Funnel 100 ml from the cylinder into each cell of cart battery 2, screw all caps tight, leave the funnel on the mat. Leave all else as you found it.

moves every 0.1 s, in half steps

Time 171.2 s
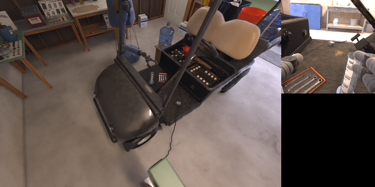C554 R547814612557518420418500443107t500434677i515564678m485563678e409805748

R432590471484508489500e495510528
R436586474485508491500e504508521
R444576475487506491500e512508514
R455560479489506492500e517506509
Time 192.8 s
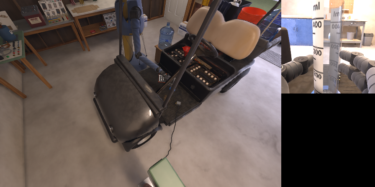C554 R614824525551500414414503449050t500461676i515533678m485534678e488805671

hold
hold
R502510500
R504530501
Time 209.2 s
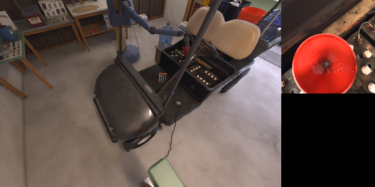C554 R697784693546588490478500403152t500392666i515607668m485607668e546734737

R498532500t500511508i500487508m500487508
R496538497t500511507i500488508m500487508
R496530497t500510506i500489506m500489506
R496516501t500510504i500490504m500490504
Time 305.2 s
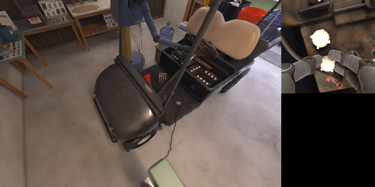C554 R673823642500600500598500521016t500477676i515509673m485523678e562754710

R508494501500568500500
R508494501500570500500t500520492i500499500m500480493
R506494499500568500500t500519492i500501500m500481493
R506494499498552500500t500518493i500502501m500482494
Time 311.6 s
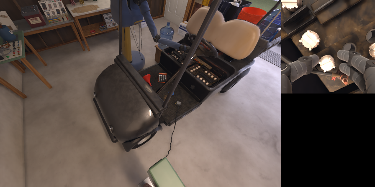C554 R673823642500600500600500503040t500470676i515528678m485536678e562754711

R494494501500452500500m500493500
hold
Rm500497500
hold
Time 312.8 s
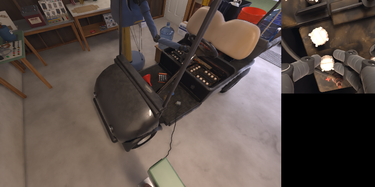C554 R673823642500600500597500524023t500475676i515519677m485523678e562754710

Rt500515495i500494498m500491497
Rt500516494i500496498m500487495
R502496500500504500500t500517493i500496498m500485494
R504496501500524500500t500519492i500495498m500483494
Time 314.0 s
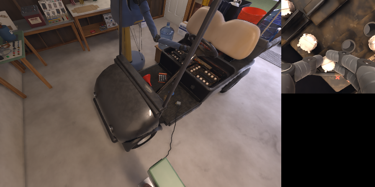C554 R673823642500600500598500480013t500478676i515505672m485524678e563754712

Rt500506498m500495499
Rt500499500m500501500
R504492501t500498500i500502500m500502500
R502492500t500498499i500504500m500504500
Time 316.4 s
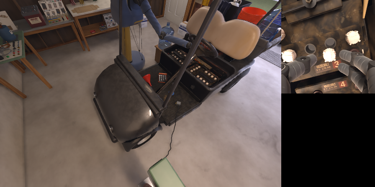C554 R698814648500600500598500519046t500465677i515533678m485533678e582739706

R500494502
hold
hold
R498512500t500505500i500496500m500496500
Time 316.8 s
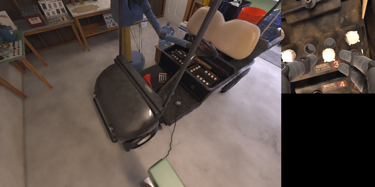C554 R699814648500600500598500519046t500465677i515533678m485533678e582739706

R496528499t500506500m500495500
R496524501t500506500i500496500m500495500
R498514502500500498500t500506500i500496500m500495500
R498504502t500506500i500496500m500495500
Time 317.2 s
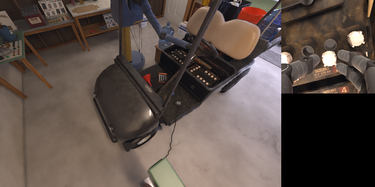C554 R699820648500600500598500519034t500471677i515529678m485528678e582739705

Rt500506500i500496500m500495500
Rt500506500i500496500m500495500
Rt500506500i500496500m500495500
Rt500501500i500496501m500499500
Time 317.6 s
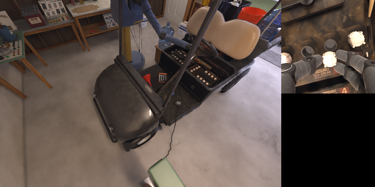C554 R698820648500600500598500519024t500477677i515524678m485523678e582739705

R498494502500498500500t500502499i500500501m500499499
R497486504500494500500t500511496i500493498m500491497
R498480510500486500500t500522491i500486494m500483494
R496482520500470500500t500528487i500480491m500478492
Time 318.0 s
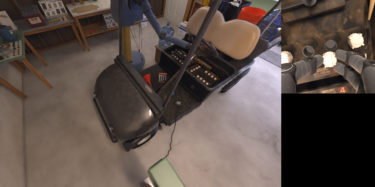C554 R698818648500600500597500525021t500479677i515523678m485523678e581739706

R495490528500458500500
R493498525500462500500i500480493m500478492
R494504519500472500500i500480493e506492491
R496502509502486500500
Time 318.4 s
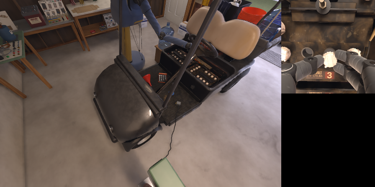C554 R698818654500600499586500550020t500480676i515523678m485522678e580741707

R498498502502496500500
R498496502
hold
hold
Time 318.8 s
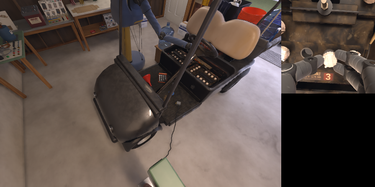C554 R697818654500600500585500552020t500480676i515523678m485522678e580741706

hold
R496500501
R496504501
R496508499
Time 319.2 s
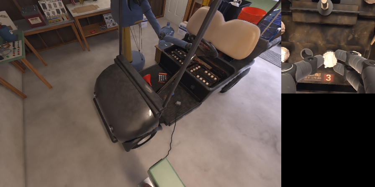C554 R697819654500600500586500552020t500480676i515523678m485522678e580741706

R496510499
R498510502
R498508502500504498500
R498502502500530498500
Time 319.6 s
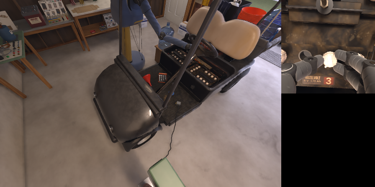C554 R697822654500600500586500551020t500480676i515522677m485522678e580741706

R498498502500558500500
R497498504500570502500
R497498504498572502500
R499498504498572500500
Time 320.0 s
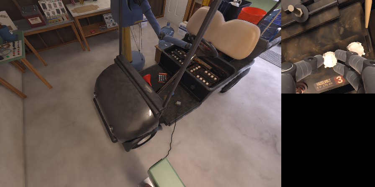C554 R697822654500600501600500504020t500480676i515522677m485522678e579743710

R499498504498570500500
R500498502500570502500
R500498502500572502500
R500498502498572500500
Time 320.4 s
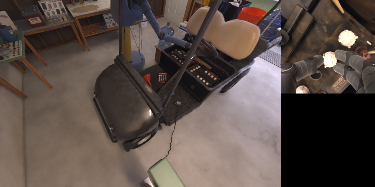C554 R697823655500600501587500451020t500480676i515522677m485522678e580744713

R500498502498572500500
R500498502500572502500
R500498500500572502500
R500496500500572502500
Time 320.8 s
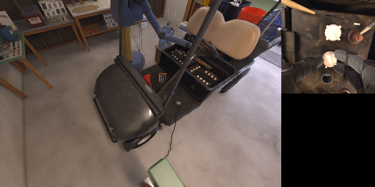C554 R697823655501600500550500413019t500480676i515521677m485522678e582743716

R500496500500568500500
R500496500500544500500
hold
hold
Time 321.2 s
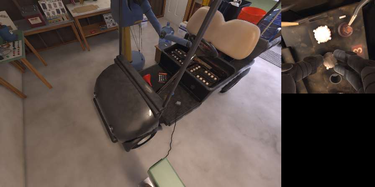C554 R698823655501600500522500402019t500480676i515520677m485523678e584742717

hold
Rt500514495i500492497m500488496
R496494499t500499500i500499500m500499500
Rt500498500i500502500m500501500
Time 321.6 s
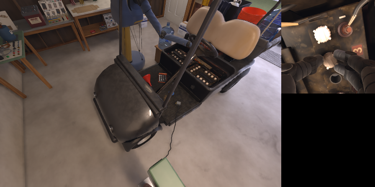C554 R698823655500600500521500402021t500479677i515520677m485524678e585742717

R496490499500504500500t500497500i500503500m500502500
R494474499t500497500i500504500m500503500
R488460500500496500500t500492500i500508500m500508500
R464460497500466500500t500489500i500511500m500509500
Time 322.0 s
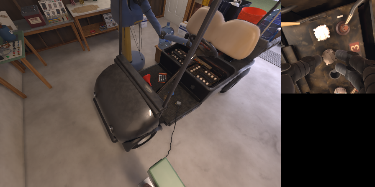C554 R697818655500600500521500402030t500474677i515525677m485528678e583743716

R438472496500432500500i500509501m500506500
R418482495500412500500
R408490493500404500500
R408496493502404502500
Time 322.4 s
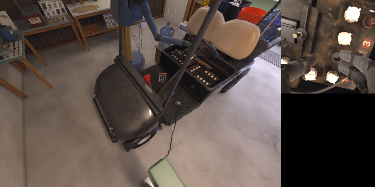C554 R681814654501600499574499433046t500465677i515533678m485533679e565755717

R412498493502410502500
R432498495502428502500
R452498497500450502500
R474498497500474500500
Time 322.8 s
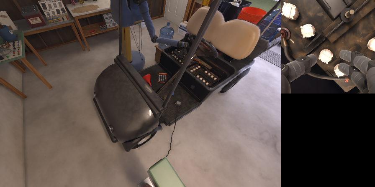C554 R666814653501600499598499481046t500465677i515533678m485533679e554762721

hold
hold
R498512502502500502500t500505500i500495500m500495500
R498526502i500494500m500494500
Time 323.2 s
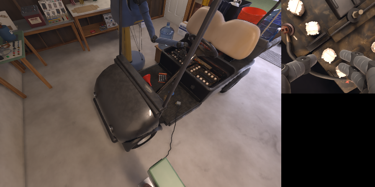C554 R664816653500600500599500485045t500466677i515533678m485533679e553762721

R498526502t500505500m500494500
R498516502t500505500i500494500m500494500
Rt500505500i500494500m500494500
R498498500t500505500i500494500m500494500
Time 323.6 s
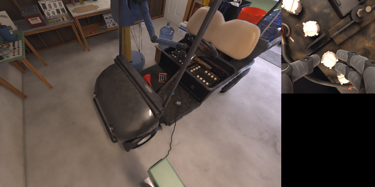C554 R664820653500600500599500485030t500472677i515525678m485525679e553762721

Rt500505500i500494500m500494500
Rt500505500i500494500m500494500
Rt500500499i500494500m500499500
R500496502t500510496i500492497m500492497
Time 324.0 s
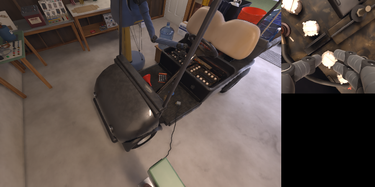C554 R664820653500600500599500485024t500475677i515521679m485522679e553762721

R506488499500494500500t500520492i500486494m500484494
R517480495500484500500t500523491i500485493m500483493
R539482487500466500500t500519493i500487495m500485495
R559488481500448500500t500519493i500486495
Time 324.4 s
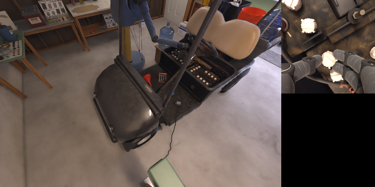C554 R669818651499600500600501499021t500477676i515520678m485520678e558759719

R567492480500442498500t500521491i500484493m500483493
R563496479500444498500t500524490i500482493m500481493
R548498485500456498500t500526488i500480491m500479491
R530500491500472498500i500480492
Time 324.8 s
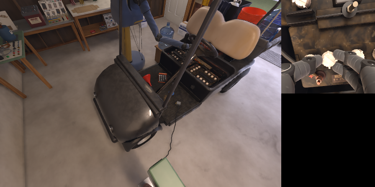C554 R683818647499600500592501538020t500477676i515519678m485520678e570750710

R515498497500486498500
Rt500526489
hold
hold
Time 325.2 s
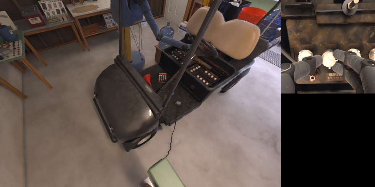C554 R685818646499600500590500544020t500477676i515519678m485520678e572748709

R498500502498500498500
R500506502
R500510502
R498510502
